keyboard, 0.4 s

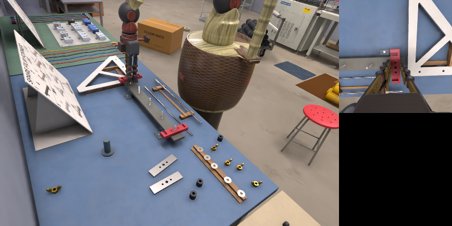R -130 518 902, 1 100 1, -56 0 83, 27. Base. Camera 605, 7 63 78, 99 -11 0

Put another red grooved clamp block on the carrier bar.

> f9 w1 x10
